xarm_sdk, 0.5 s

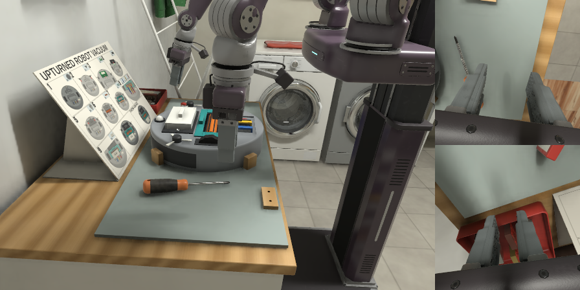R 579 -196 115, 23 -1 -97, 17 98 4, 25. L 380 431 172, 1 0 -100, 10 99 0, 52. Base. Camera 389 937 436, 2 -89 -46, -100 -4 3
right.set_servo_cartesian([578.6, -195.7, 115.4, 177.9, 13.2, 169.6])
right.set_gripper_position(225)
left.set_servo_cartesian([380.4, 431.4, 172.2, -179.9, 0.4, 174.2])
left.set_gripper_position(468)
base.move(0.0, 0.0, 0.0)

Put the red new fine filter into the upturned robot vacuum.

right.set_servo_cartesian([527.4, -104.7, 109.4, 179.6, 0.3, 138.9])
right.set_gripper_position(315)
left.set_servo_cartesian([381.3, 432.1, 171.6, -180.0, 0.4, 174.2])
base.move(0.0, -0.1, 0.0)
